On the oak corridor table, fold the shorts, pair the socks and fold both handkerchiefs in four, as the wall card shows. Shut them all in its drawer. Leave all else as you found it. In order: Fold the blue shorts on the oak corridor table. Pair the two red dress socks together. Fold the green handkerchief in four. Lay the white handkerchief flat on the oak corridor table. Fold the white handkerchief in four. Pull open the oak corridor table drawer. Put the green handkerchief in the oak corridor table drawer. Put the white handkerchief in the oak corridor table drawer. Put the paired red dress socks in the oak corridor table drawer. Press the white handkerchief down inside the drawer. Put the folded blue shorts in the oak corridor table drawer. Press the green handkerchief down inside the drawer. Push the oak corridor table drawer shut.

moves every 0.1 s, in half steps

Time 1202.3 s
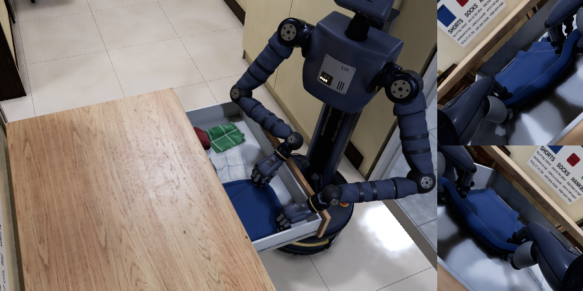C548 R567842507485598490419482444024t516528625i521566628m504567626r486570624l470569613e543793588 L585842463482598497597519517024t516472624i520433628m504432626r485429624l472411609e695783474

R504496502505498494500t499469499i500527498m500520499r501519498l502522498 L502498503501502492500t499532500i503473497m500475500r500478498l501498499
R504496502505498494500t500485499i500515497m500514499r502509498l501512498 L502498503501502492500t500516499i501486497m500487499r501494498l501499500
R503496500505498494500t500496500r501507499l501507498 L504496502501502492500t500504499i500495498r501496498
R503498500505498494500 L504496502501502492500i500499500r502498499l499497499
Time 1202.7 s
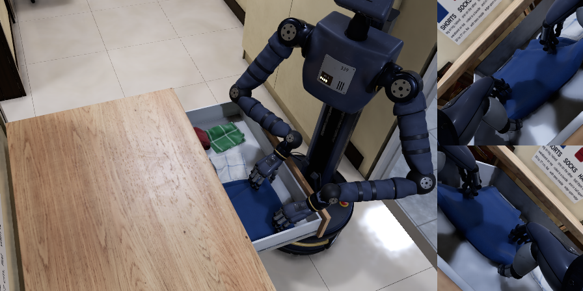C548 R568841507490599493419488442065t515506624i521586625m504585625r488585622l472587610e543792589 L586841464488599498598512516065t515494624i521413625m504414625r486415622l473411609e694782472

R506498501504498492500 L504498502501502492500l500499500
R504498502504498492500t500501500 L502498503501502492500
R504496502505498494500i500499501 L502496503501502492500i500501500l500501500
R504496502505498494500 L505496504501502492500
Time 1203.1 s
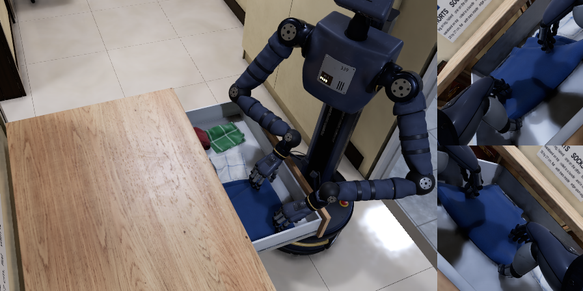C548 R569841508495600496420494441064t515507624i521587625m504586625r488587622l472589609e542792589 L587841465494600499599506515065t515493624i521413625m504414625r488414622l473413610e692781471

R506496501505498494500 L504496502501502492500
R504496502505498494500 L504496502501502492500
R504496502505498494500 L502496503501502492500l500498499
R504496502505498494500 L504496502501502492500
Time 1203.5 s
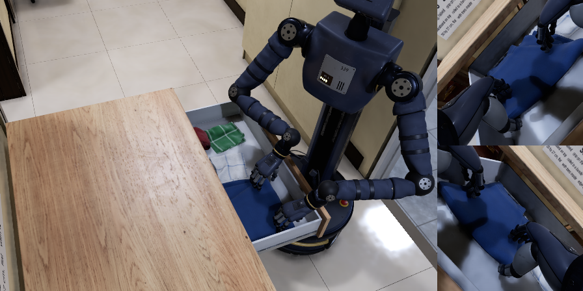C548 R570840508500600500421500439064t515507624i521586626m504586625r488587622l472589609e541792588 L588840465500600500599500514064t515493624i521414625m504414625r488414622l473415610e691780469

R503496500505498494500 L504496502502502493500l500498499
R503496500505500494500 L504496502501502492500l499498499
R504496502504500495500 L504496502501502492500
R507496502504498495500 L502496503501502494500l499497499
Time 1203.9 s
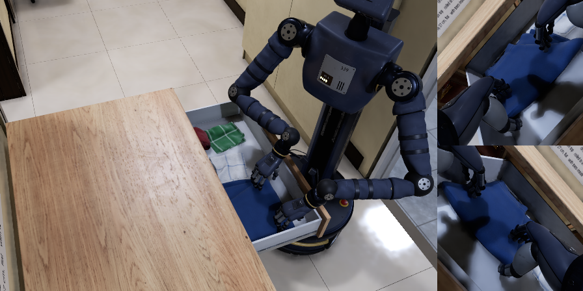C548 R571839508504600503421506439064t515507624i521586626m504586625r488587622l472589609e541791588 L589839465506600501599494512064t515493624i521414625m504414625r488414622l474417611e689779468

R504498502 L504496502500502497500
R504498502502498499500 L504498502
L503498500
hold
hold
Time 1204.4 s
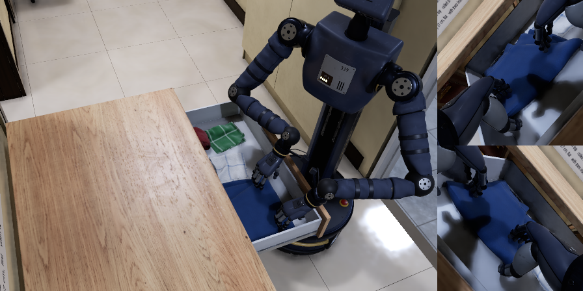C548 R572839509505600505422507438064t515507624i521586626m504586625r488587622l472589609e541791588 L590839466507600501599493511064t515493624i521414625m504414625r488414622l474417611e690778468

hold
R500480500e491494494 L500480500
R497458500e487488490 L499460498
R492442499497498502500e481486492 L495444496501498502500
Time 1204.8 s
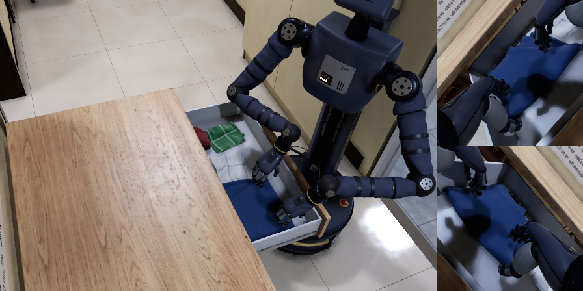C548 R572833509505600504422507438064t515507624i521586626m504586625r488587622l472589609e540790587 L589833466506600501599494512064t515493624i521414625m504414625r488414622l474417611e690777467

R480438500496496505500e478482497 L494440495500496503500
R464438502495494506500e468476507 L490440490499496506500
R450442507495494506500e459470518 L488444487499494506500
R441446512493494508500 L488450487499492506500
